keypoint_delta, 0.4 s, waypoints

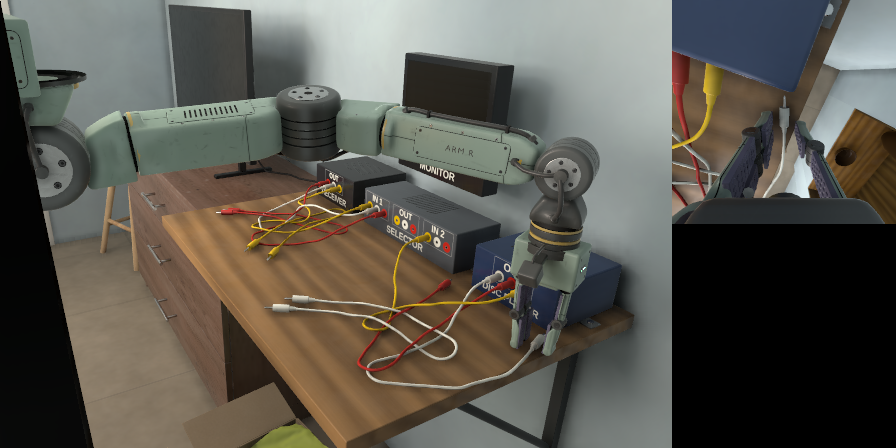R 290 434 652, 0 100 0, 77 0 -64, 28. Base. Camera 458, 1 38 92, 100 -2 0

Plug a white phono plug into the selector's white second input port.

R500502498500501501500501500 B500500500
